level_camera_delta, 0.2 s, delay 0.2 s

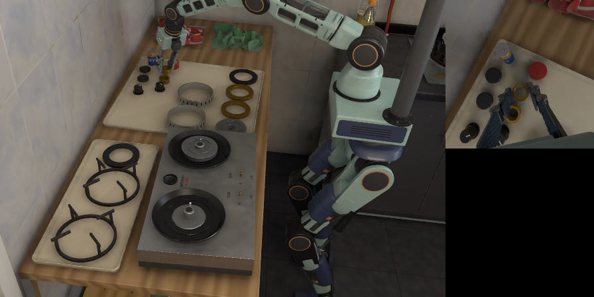R -179 938 1688, -18 94 27, 84 0 55, 41. Base. Camera 1785, 3 62 78, 100 -5 0

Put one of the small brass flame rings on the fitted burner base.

R504457486500500500492 B500500500
